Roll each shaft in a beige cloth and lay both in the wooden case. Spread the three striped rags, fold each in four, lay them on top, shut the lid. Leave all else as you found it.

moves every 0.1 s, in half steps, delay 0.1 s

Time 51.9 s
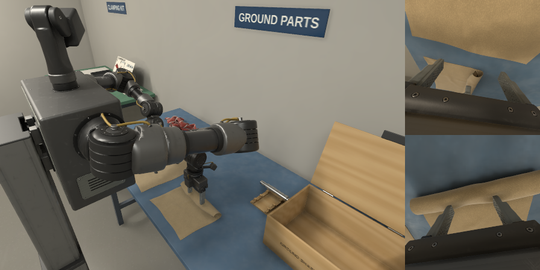C529 R492691453500600501561501421079e531593416 L457681493526590466579500561110e400591557

hold
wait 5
R502500500
R504490501
R509484506
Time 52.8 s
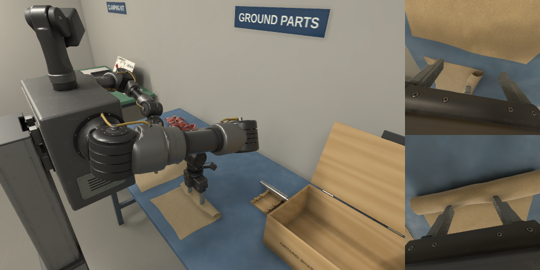C529 R492691453500600501561501421079e531592416 L457681493526590466579500561110e400591557

R515482509
R523488516
R529494521
R530496524e499486506
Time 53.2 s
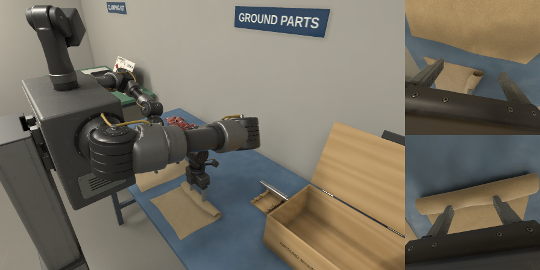C529 R495688455500600500561500421079e531590416 L457681493526590466579500561110e400591557

R525498519
R514498511
hold
R500500500
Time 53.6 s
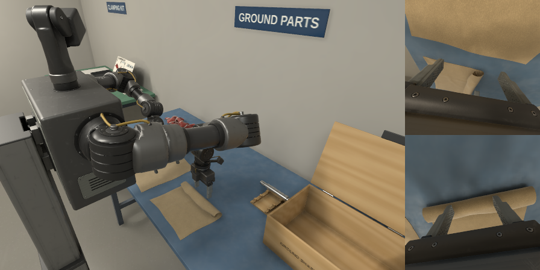C529 R500688458500600500561500421079e531588416 L457681493526590466579500561110e400591557

hold
hold
hold
hold
R498500500
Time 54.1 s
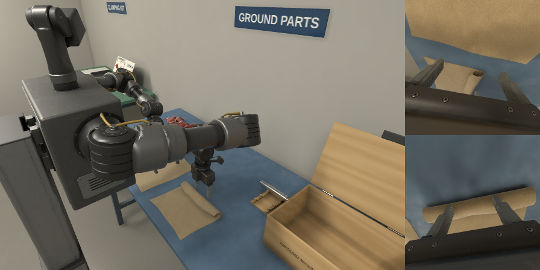C529 R500688459500600500561500421079e531588416 L457681493526590466579500561110e400591557

hold
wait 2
R504510503
R505518505
R506520503
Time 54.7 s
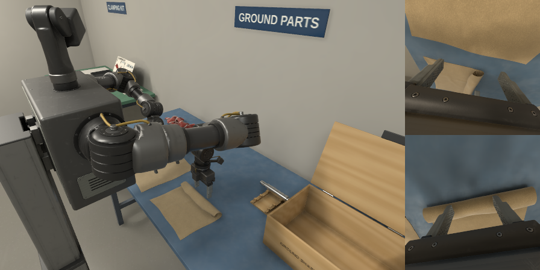C529 R500688459500600500561500421079e531588417 L457681493526590466579500561110e400591557

R502514500
R491506492
R480500486
R475498481
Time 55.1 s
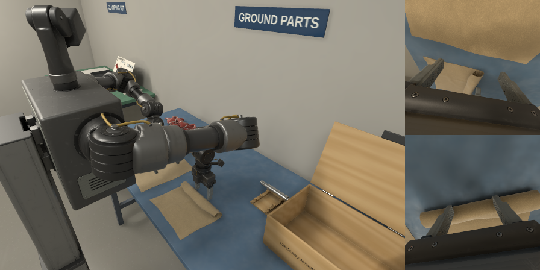C529 R500691459500600500561500421079e531590417 L457681493526590466579500561110e400591557

R473500479
R473500479
R473502479
R473502479
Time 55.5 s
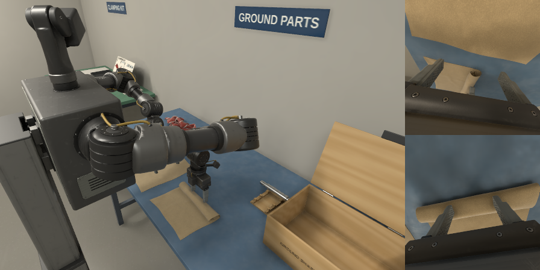C529 R495691455500600500561500421079e531591416 L457681493526590466579500561110e400591557

R473504479
R473506479
R475506481
R475510481
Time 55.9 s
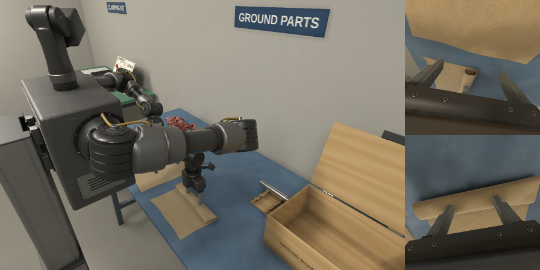C529 R490691451500600500561500421079e530592417 L457681493526590466579500561110e400591557

R477512482
R484512487
hold
hold
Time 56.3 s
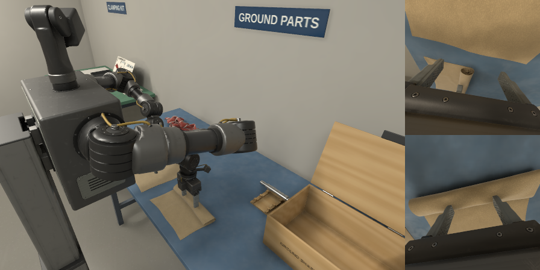C529 R485691448501600501561500421079e530594417 L457681493526590466579500561110e400591557

hold
R498502498
R498494498
R507488505
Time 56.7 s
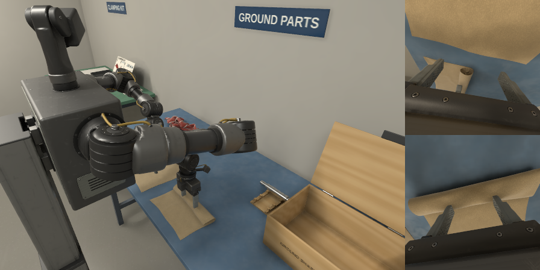C529 R485690447501600500561500421079e530594417 L457681493526590466579500561110e400591557

R516484513
R527490521
R534496526e504482501
R534500526
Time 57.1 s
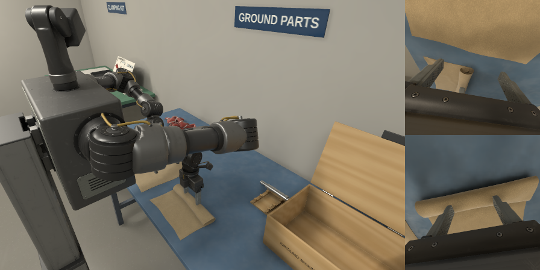C529 R489688450500600500561500421079e530592417 L457681493526590466579500561110e400591557

R527500521
R516498511
hold
hold
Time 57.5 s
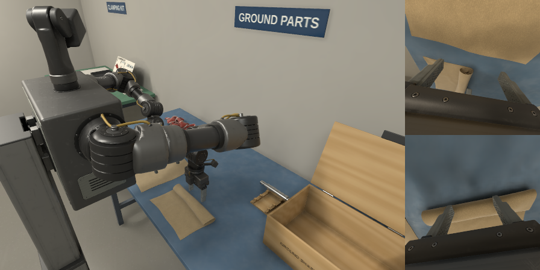C529 R493688454500600500561500421079e531589417 L457681493526590466579500561110e400591557

hold
hold
R498508500
R496514497
R496516497
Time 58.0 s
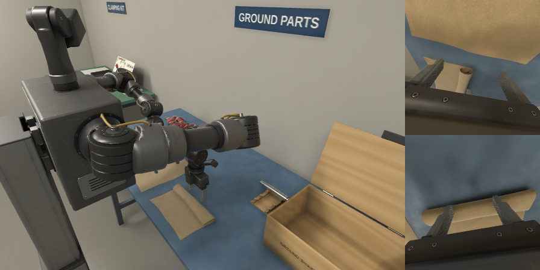C529 R493688454500600500561500421079e531590417 L457681493526590466579500561110e400591557

R496512497
R491506494
R482498487
R477496484
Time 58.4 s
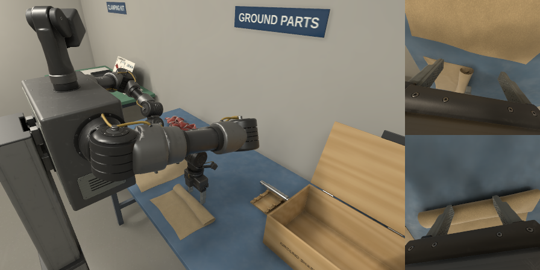C529 R492691453500600500561500421079e531592417 L457681493526590466579500561110e400591557

R475498481
R475500481
R477500482
R477500482
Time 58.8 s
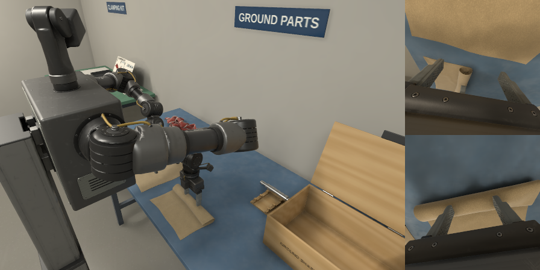C529 R488690450500600500561500421079e530592417 L457681493526590466579500561110e400591557

R475502481
R475502481
R475502479
R477504482
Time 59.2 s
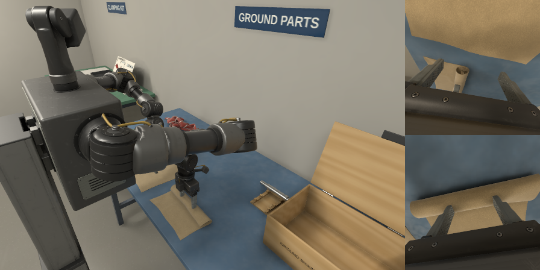C529 R483690446500600501561500421079e529594418 L457681493526590466579500561110e400591557

R477506482
R477510482
R478512484
R488510490
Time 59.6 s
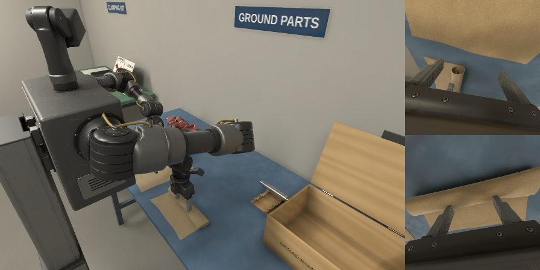C529 R478691442500600501561500421079e528596419 L457681493526590466579500561110e400591557

hold
hold
hold
R498490498
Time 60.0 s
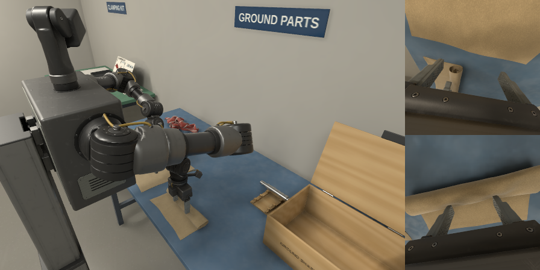C529 R477692441500600500561500421079e527597419 L457681493526590466579500561110e400591557

R500480500
R505474505
R512478510
R523486518
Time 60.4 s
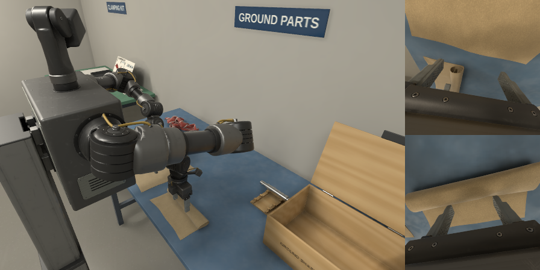C529 R477689441500600500561500421079e528595420 L457681493526590466579500561110e400591557

R534496526
R536500527
R529500521
R516500511e502488500
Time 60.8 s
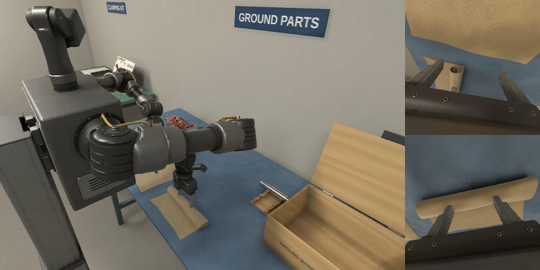C529 R483687446500600500561500421079e530592418 L457681493526590466579500561110e400591557

R507500505500500500500e500492502
hold
hold
hold
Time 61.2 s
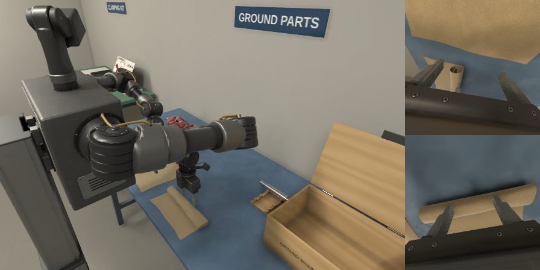C529 R485687447500600500561500421079e530591418 L457681493526590466579500561110e400591557

R502504500
R504510503
R505514505
R507514505
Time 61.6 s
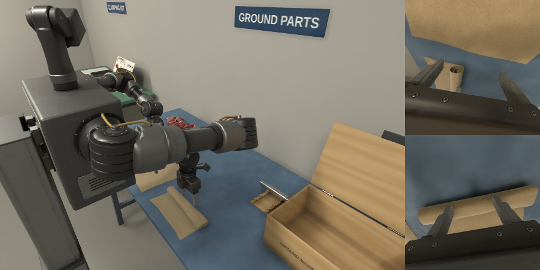C529 R485689448500600500561500421079e530591418 L457681493526590466579500561110e400591557

R506514503
R500512500
R489506492
R480500486
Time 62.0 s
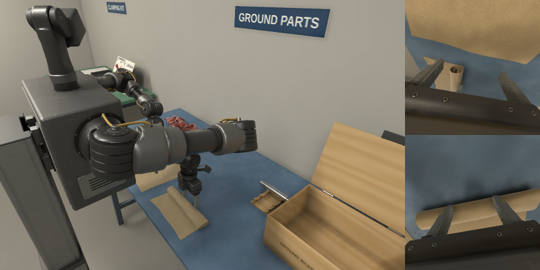C529 R486691448500600500561500421079e530593417 L457681493526590466579500561110e400591557

R475498481
R471500479
R471502479
R473504479
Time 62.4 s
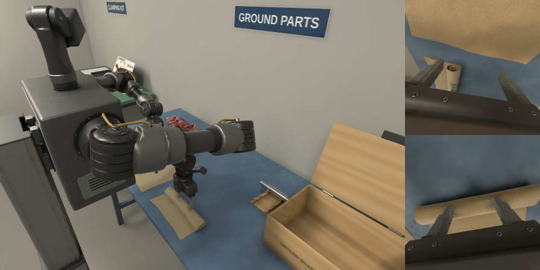C529 R481690445500600500561500421079e529594418 L457681493526590466579500561110e400591557

R475504479
R473504479
R473506479
R473506479
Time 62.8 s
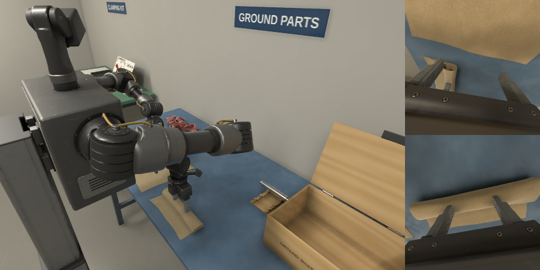C529 R476690441500600500561500421079e527596420 L457681493526590466579500561110e400591557

R476510477
R477514480
R484514485
hold
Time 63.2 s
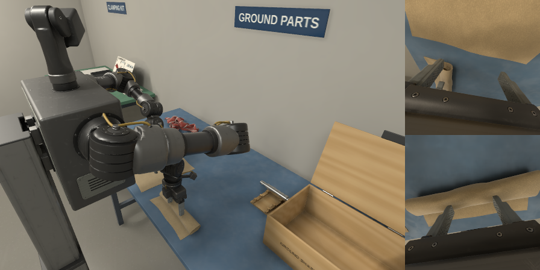C529 R471691437500600501561501421079e525598422 L456681493526590466579500561110e400591557

hold
hold
R504498501
R506488501
R509482504
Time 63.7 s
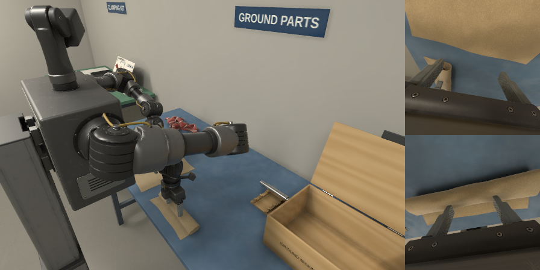C529 R470691437500600501561501421079e525599422 L457681493526590466579500561110e400591557

R512478510
R523486518
R534494526
R536500527e515484486
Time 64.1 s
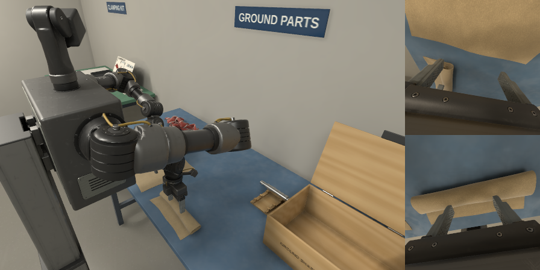C529 R473687438500600500561500421079e526595422 L457681493526590466579500561110e400591557

R529500521e510486492
R516500511
hold
hold
